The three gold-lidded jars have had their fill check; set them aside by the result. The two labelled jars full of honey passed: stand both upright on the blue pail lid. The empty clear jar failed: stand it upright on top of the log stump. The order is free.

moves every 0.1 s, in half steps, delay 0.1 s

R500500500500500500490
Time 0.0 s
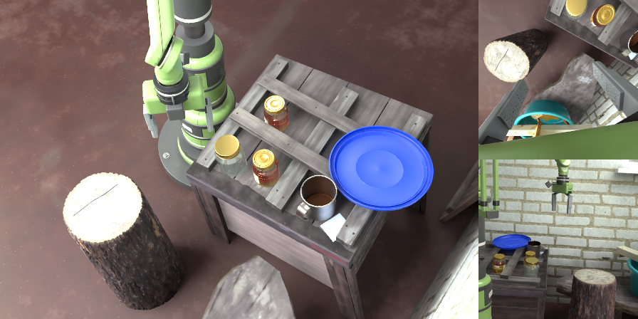C561 R467724388500600500599500511104

R505508507502502499500
R513518518506508498500
R527538538513514494500
R542554556519522489500
R552570571524528488500
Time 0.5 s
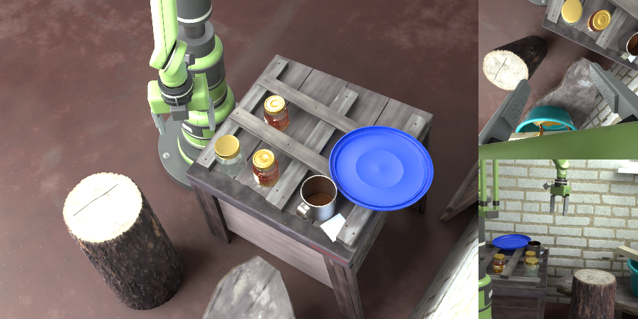C561 R470728393503600505600497505094

R559576576525530487500
R561580579527532486500
R562580581527532486500
R564578580527532486500
R563576578527532486500
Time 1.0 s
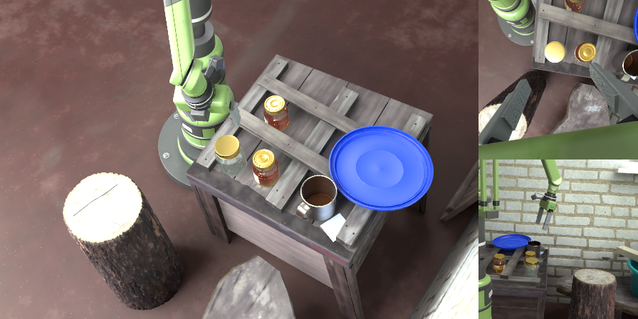C561 R482744409515596521597489481094

R563578578527532486500
R563578578527532486500
R562576577527532486500
R563576575526532484500
R562574574526532484500
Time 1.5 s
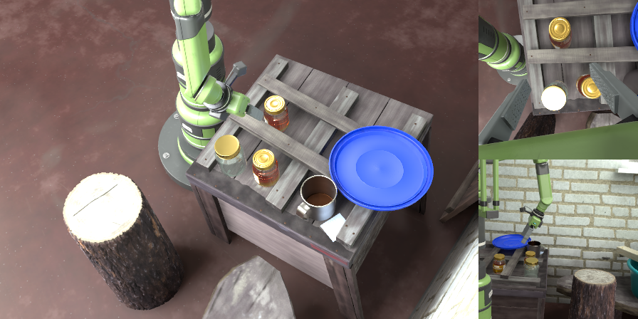C561 R499764429535586537586486451094

R560570570526532484500
R550558557522526489500
R538544544516520491500
R523526525509512496500
R508512511
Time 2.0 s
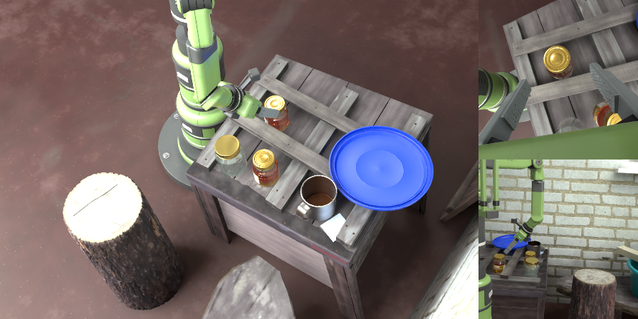C561 R511778443551575542572489432094

hold
R500500500
hold
R501504502
R507514507
R516532513
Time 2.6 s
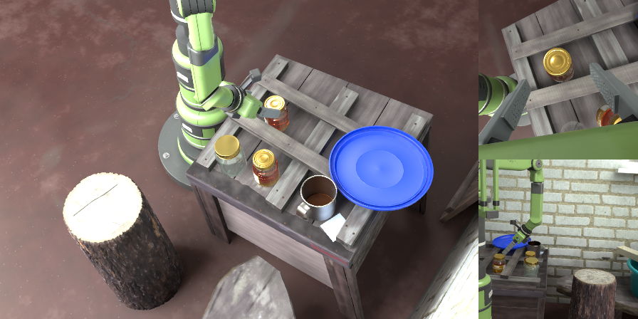C561 R511780444552575541571489431094

R531558522499500498500
R540578528
R542588532
R540582528
R531566522
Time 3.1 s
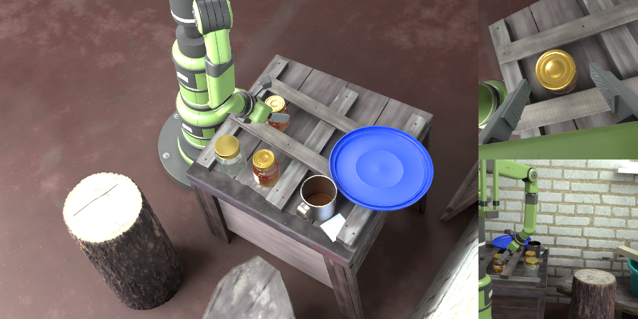C561 R519795449552574542571488431094

R522546514500500500463
R512524506
R506510501
hold
hold
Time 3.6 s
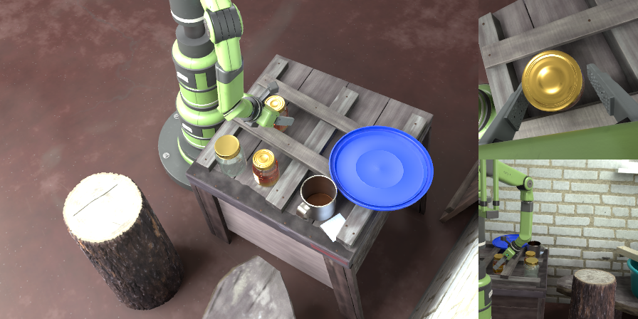C561 R523803452552574542571488431079

R500500500
hold
hold
hold
R498484501
R497464500
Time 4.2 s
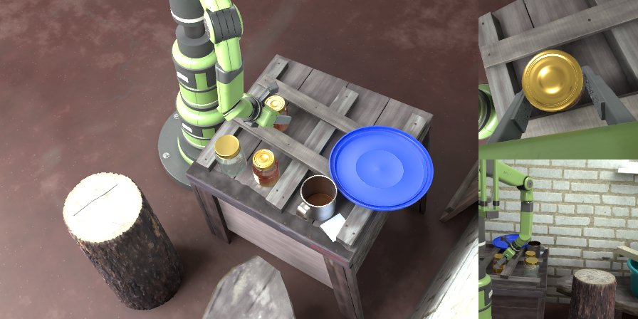C561 R523803452552574542571488431069

R505432497500502500500
R516410488500506500500
R548408474502514499500
R574424460502522499500
R599446449500528497500
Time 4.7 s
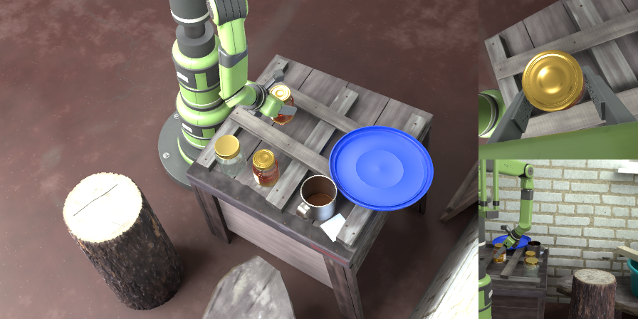C561 R528787449554575538567488427069

R607462447499530498500
R612470443500532497500
R610472441500532497500
R609474440502530499500
R611474439500530500500
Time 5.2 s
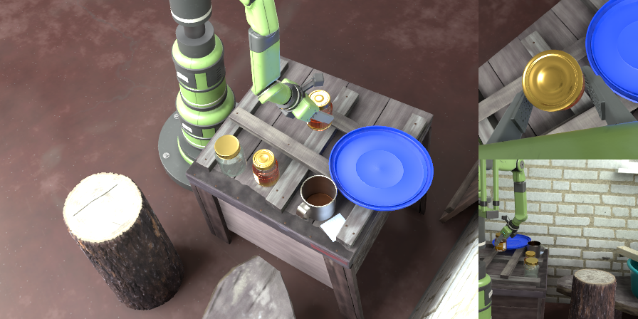C561 R553779436562574524547488413069

R609474440499530498500
R609474440499532498500
R608474441499532498500
R605476440499530498500
R598482445499528498500
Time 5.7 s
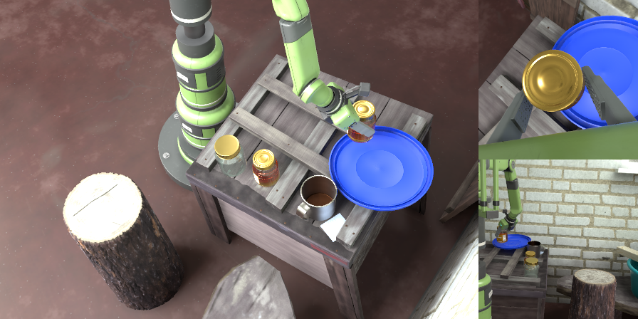C561 R576774424566574510527488404069

R585494450499524498500
R569512459500518500500
R551530464500510500500
R531542475
R514544482499502498500
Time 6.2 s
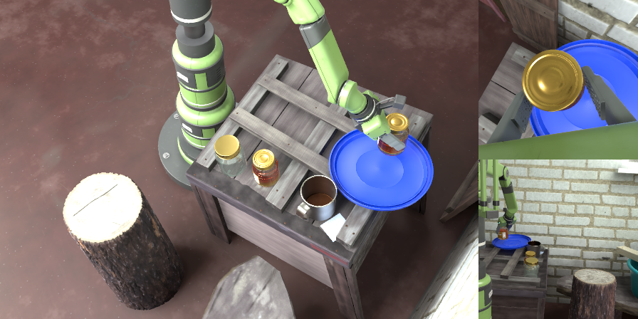C561 R596776413567574499510489401069

R503536490
R500524493
R499512496
R500504497
hold
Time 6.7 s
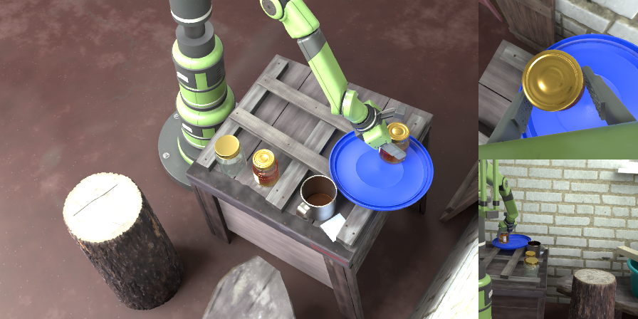C561 R597782411567574498510488401069

hold
R500502500497500500517
R500500500
hold
R500498500500500500500
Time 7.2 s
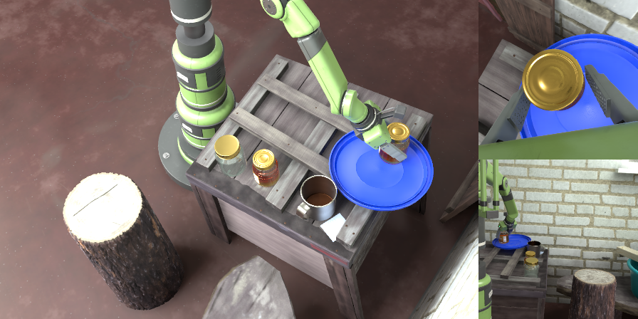C561 R597782411567574497510487401085

hold
hold
hold
hold
hold
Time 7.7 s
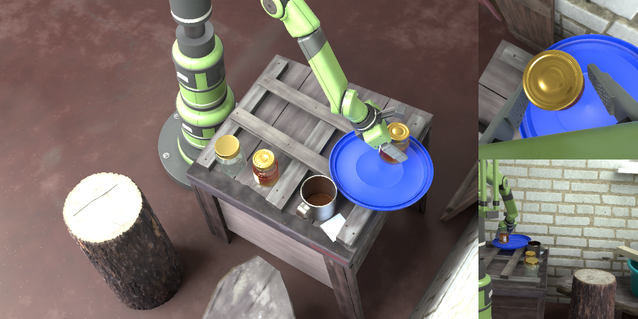C561 R597782411567574497510488401086

R497490500
R491476501
R480450502
R466430504
R449414507501502502500
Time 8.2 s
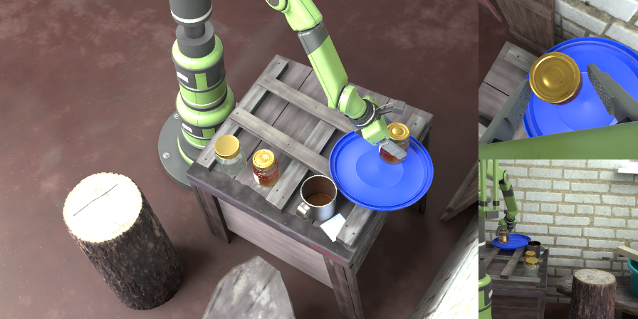C561 R594776412567574497509488401086

R430414508503506505500
R405438511505510507500
R384466509507514510518
R370500511507518510500
R368518508508518511500
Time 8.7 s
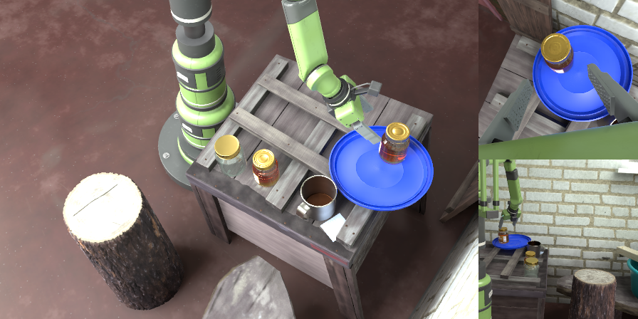C561 R574762413564577494502491400090

R368532508508518511500
R370534506508518511500
R371534508505518511500
R368534508506518513500
R368532508506518513500
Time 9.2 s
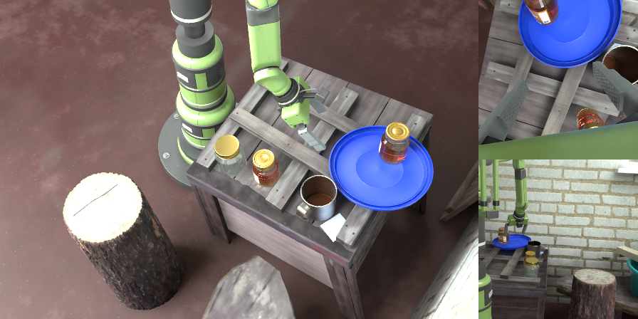C561 R543769415556582490488496401104

R368532508508518511500
R369532509507518510500
R369534509507518510500
R369534509506518513500
R368532508506520513500
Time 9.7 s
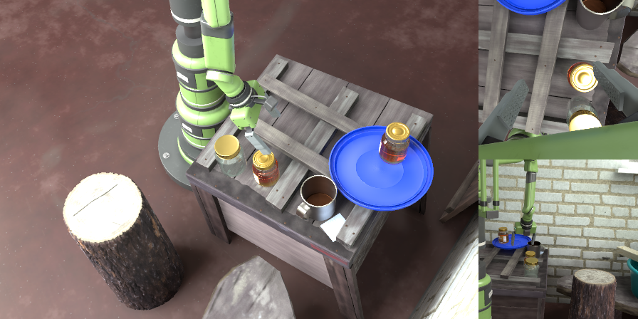C561 R516775417548587487475499403104

R371530508506518513500
R378530508507518510500
R403524505506514508500
R429518504503510508500
R464508501
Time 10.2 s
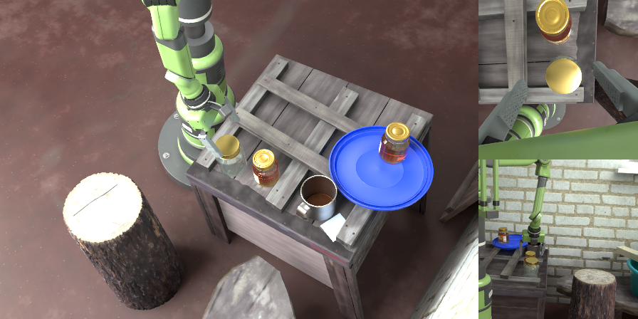C561 R486782419538591486461502408104

R486504500
hold
R500500500
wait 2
R503514498
R509530496
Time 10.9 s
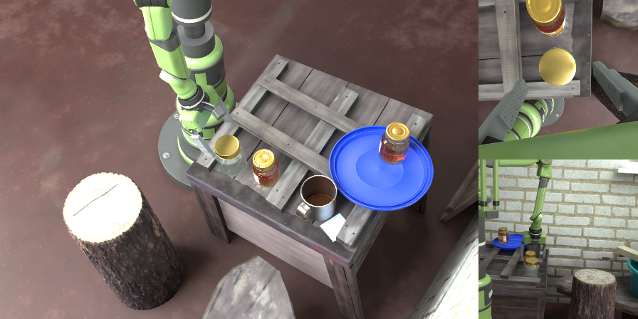C561 R483783419537592485460501408104

R517558496
R523576494
R524586493
R523580491
R518564494500502500500
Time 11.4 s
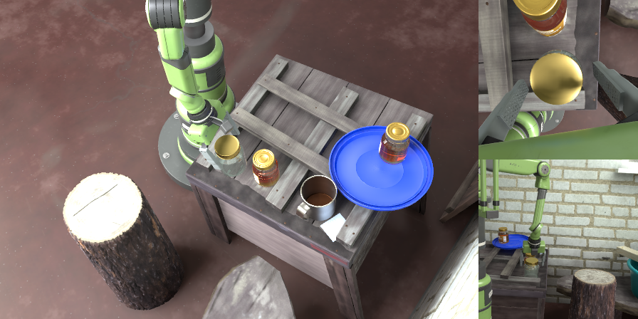C561 R487798418537592485460502408104

R514546495500502500463
R508526497
R503512498
hold
hold
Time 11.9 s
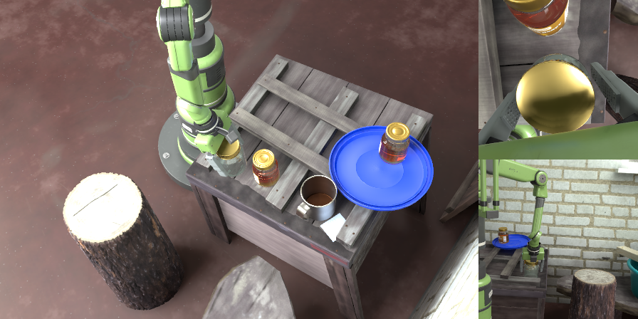C561 R489807417536592485459502409091

hold
R500500500
hold
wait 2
R498484501
R496462501
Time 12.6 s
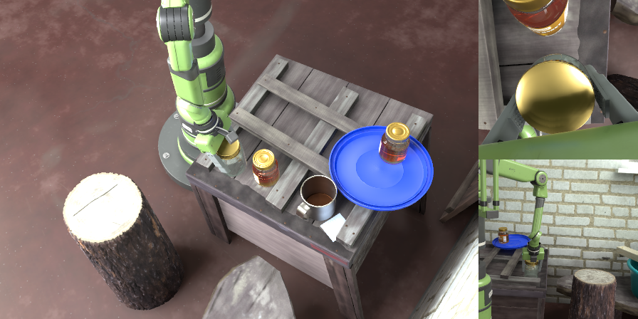C561 R489807417536592485459502409077

R489432498
R479410498500502500500
R459400487501508502500
R439406477502514503500
R419430462502518503500
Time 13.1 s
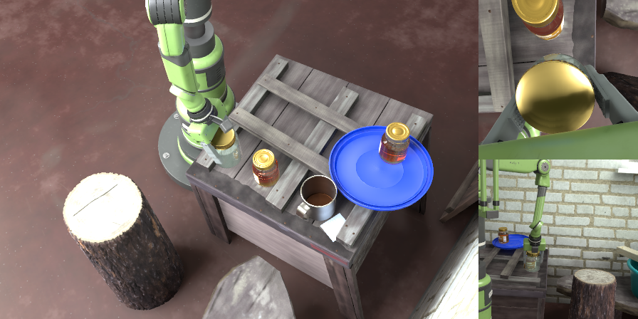C561 R487794417536592485458501409077

R407452451503520505500
R399472444503520505500
R402482444503518505500
R408486450502518503500
R416488454502516503500
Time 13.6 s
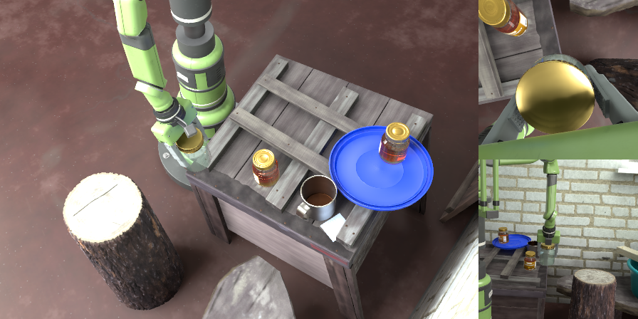C561 R467780407531593482445502416077

R423488457502514503500
R426490457501514504500
R428488458501514504500
R428488460501514502500
R424488458501514502500
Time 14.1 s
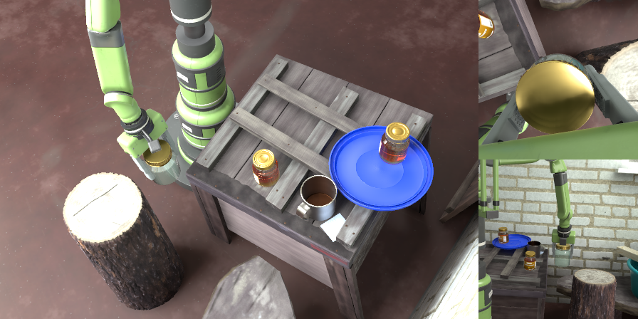C561 R448778397526595480436502423077

R417490456502516503500
R411488450502518506500
R406486447503518505500
R400490446502518503500
R400498446502518503500
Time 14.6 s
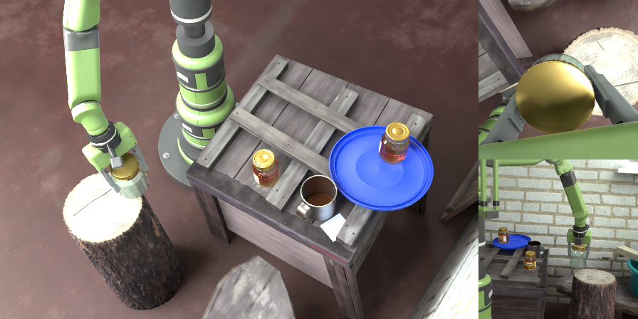C561 R427775385520596479426501433077

R413514454501514504500
R436530465500510503500
R463538479
R483534490
R497522495
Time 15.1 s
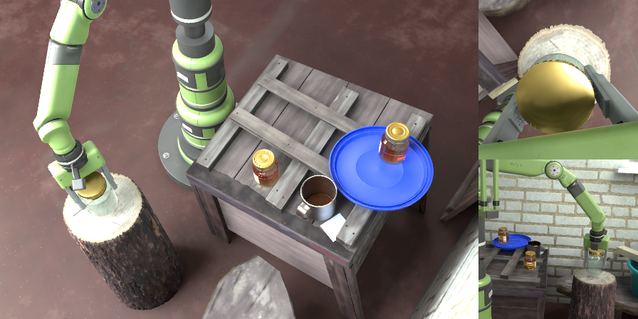C561 R409778376517596479419501441077

hold
hold
R500498500
hold
R500500500
R500506500
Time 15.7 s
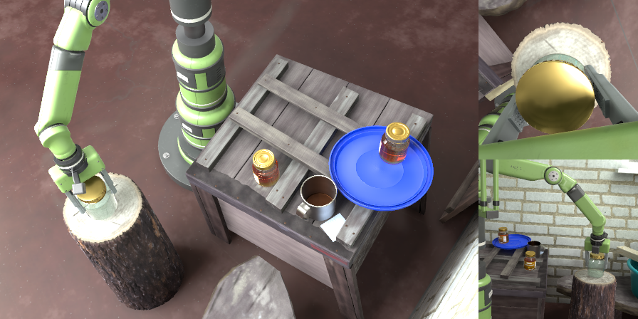C561 R408782375517596478419500441077

R500510500
R500512500
R499510498
R500498500
hold
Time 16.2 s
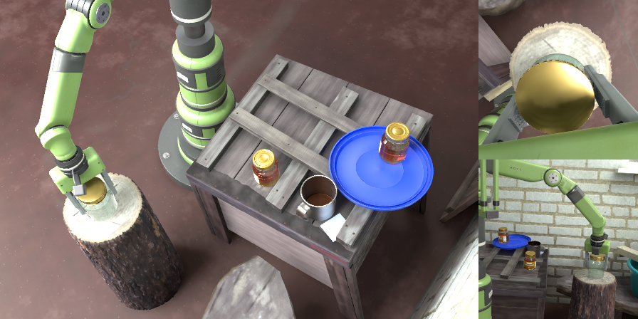C561 R408783375516596478419500441077

hold
hold
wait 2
R500500500501500502519
hold
hold
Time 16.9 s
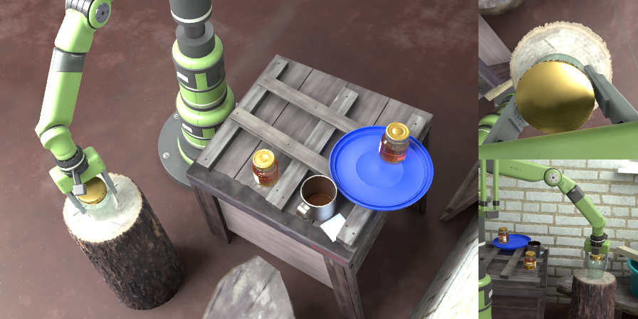C561 R408783375516596478419500441077

hold
hold
hold
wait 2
R498482501
R495462503
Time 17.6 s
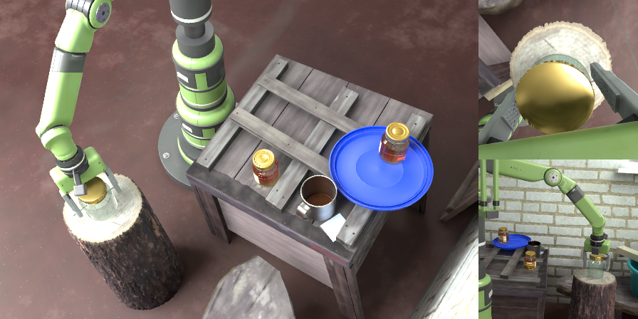C561 R408783375516596478419500441096

R492428506
R494406512499498498500
R498388514498492497500
R508386519495486493500
R540400526496480491500
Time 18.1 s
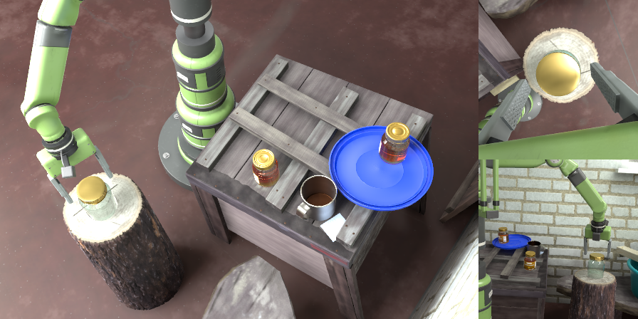C561 R407767377517596478420500440096

R575422533495476489497
R604458536495474489500
R617484537494472487500
R624502537494472487500
R626506536494474487500
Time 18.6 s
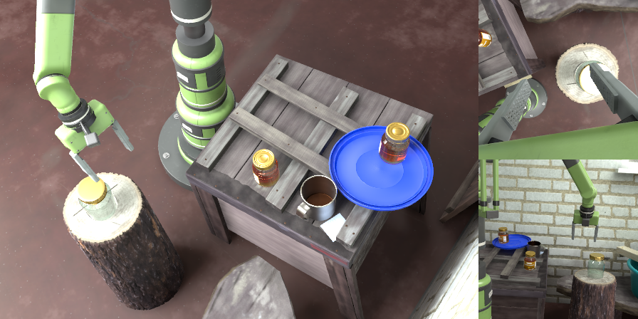C561 R427751385530593477435503424093

R624508537492474489500
R624508537492474489500
R625506539494472487500
R623508538494472487500
R624512537494472487500
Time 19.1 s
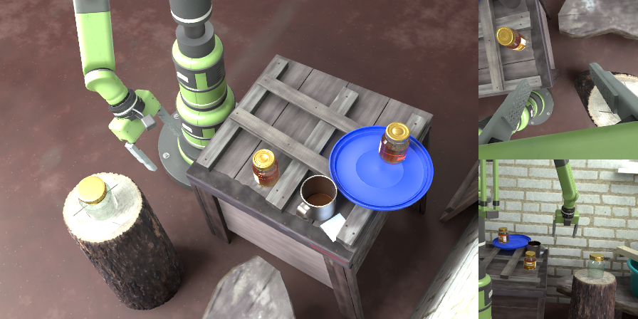C561 R456753393543588480452503412093

R621522537492474489500
R616538536494474487500
R606556535494474487500
R598572531494472487500
R587580526492474489500
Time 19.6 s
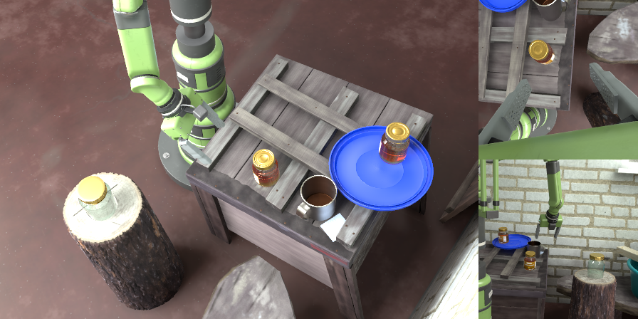C561 R483761402554583486473501404093

R579584525492474489500
R573580524492476489500
R558564520493482490500
R542546514495488493500
R520526508498494497500
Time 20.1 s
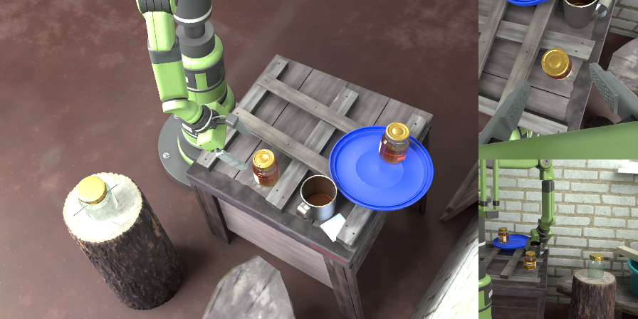C561 R500779407563577492491497400093

R510510503
hold
hold
hold
R506512498
R513528498
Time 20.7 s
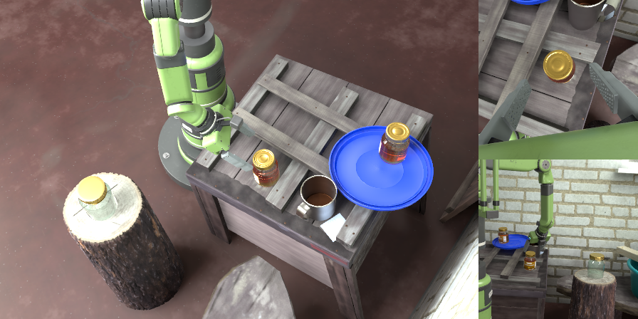C561 R502781408564576493493497400093

R529554496
R539572497501498502500
R545580495
R541574496
R532560497
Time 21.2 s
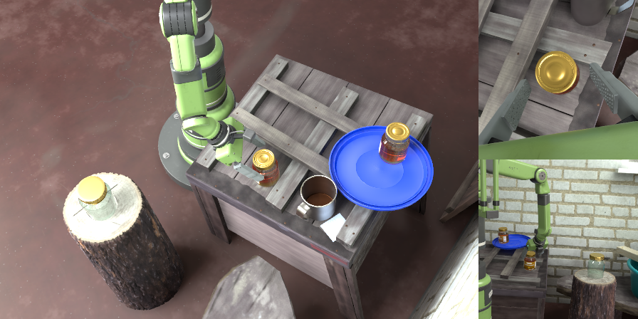C561 R510795407564577494494497400093

R523544498500502500464
R513524498
R506510498
hold
hold
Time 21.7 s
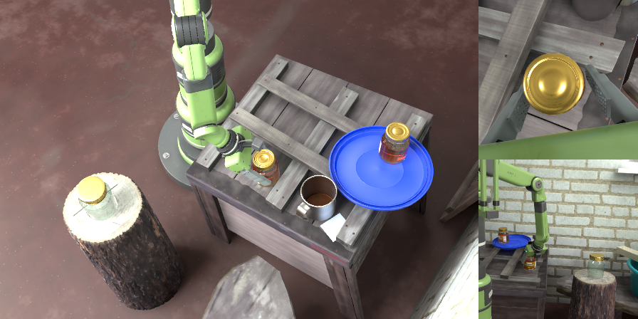C561 R514803406564577494493497400073

R500500500
hold
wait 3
R498484501
R496464501
R493430500
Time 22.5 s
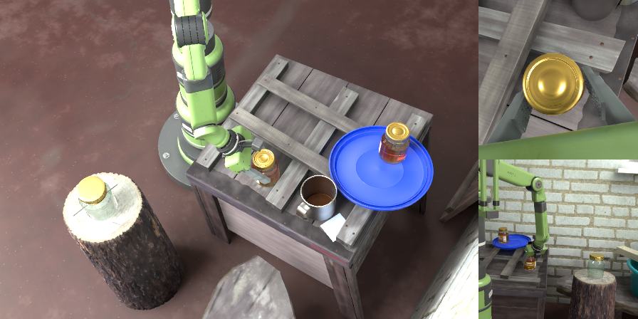C561 R514802407564577494493498400069

R490402500
R499384498497504500500
R517382496497506500500
R551402489497506500500
R582426481498506501500
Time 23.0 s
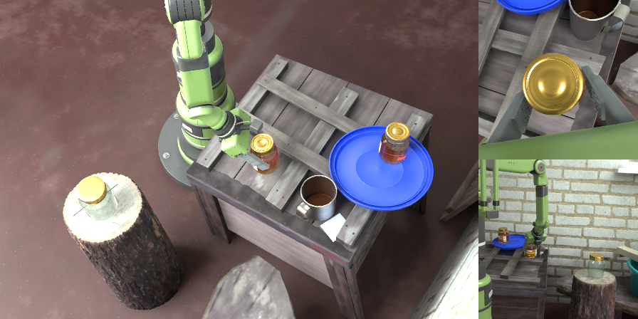C561 R514781406563577491491496401069

R606456474498508501500
R615474472498508501500
R620484469497508500500
R618488470497508500500
R618488470496508501500
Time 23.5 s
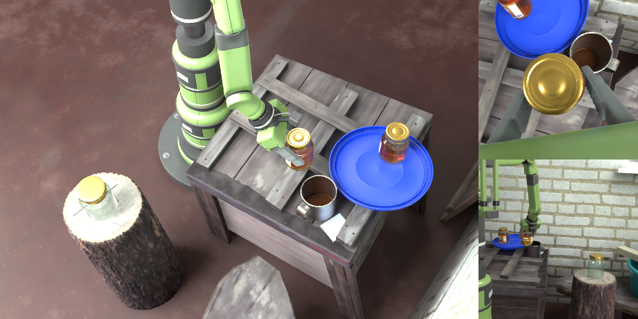C561 R537771401561578487485495401069

R617488471496508501500
R614488471496508501500
R607492471497508500500
R592498474497506500500
R579508476497506500500
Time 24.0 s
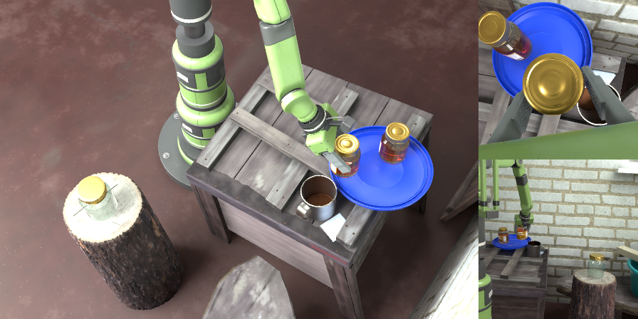C561 R564769394559578481479492403069

R561526479
R546540482
R527548486
R514546488
R503538490
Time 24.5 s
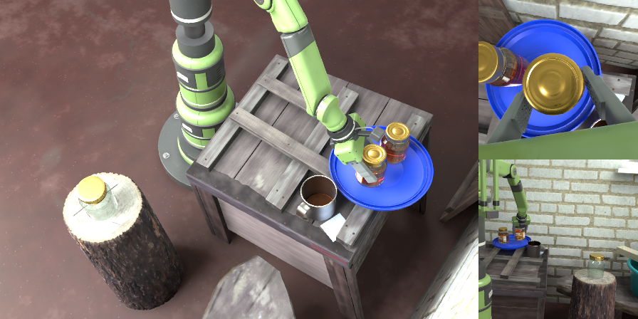C561 R578775390559578479476491403069

R500526493
hold
hold
R499502498
hold
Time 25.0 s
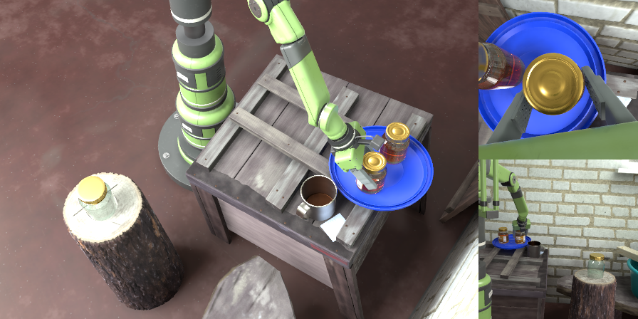C561 R579781389559578479476491403069

hold
R499502498498500501517
R499500498
hold
hold
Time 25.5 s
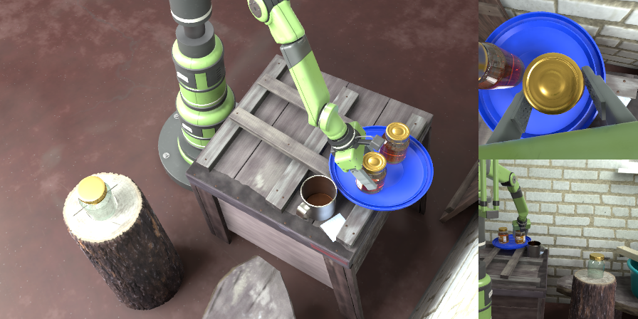C561 R578781389558578478476491403073

hold
hold
hold
hold
R498492501
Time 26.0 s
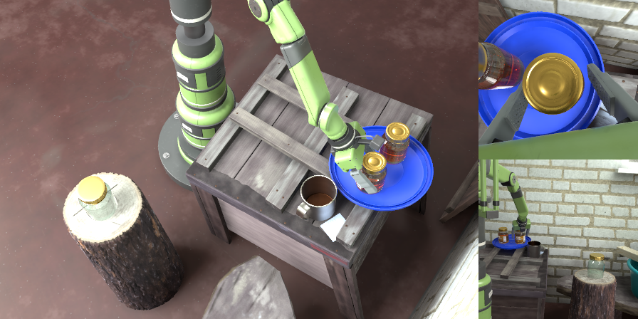C561 R579781389558578478476491403086

R495482503
R487464506
R480448509
R472424512
R466408517
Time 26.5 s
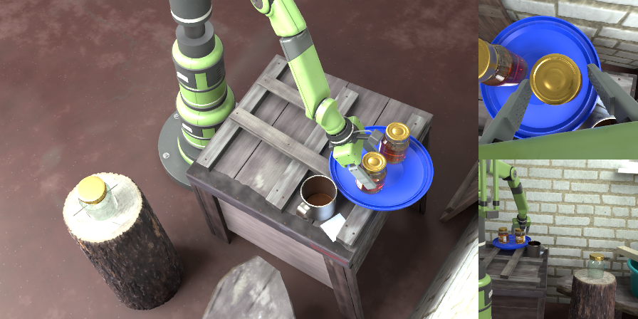C561 R577775390559578478476491403086

R464404518
R467412519
R473430514
R483452510
R491476504
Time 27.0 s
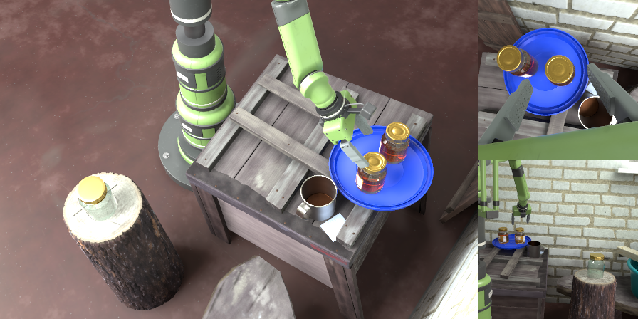C561 R569755393559578478476490403086

hold
hold
hold
hold
hold
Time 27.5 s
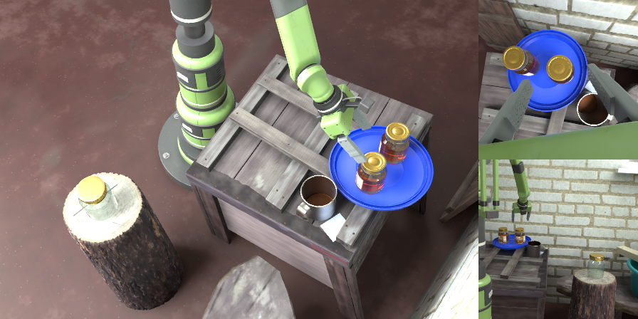C561 R568752394558578478476491403086

hold
hold
hold
hold
hold
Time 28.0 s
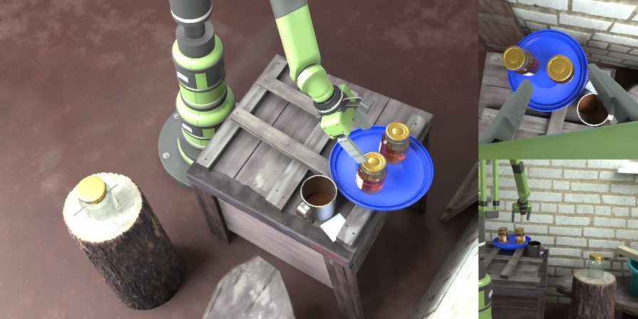C561 R568752394558578478476491403086

done
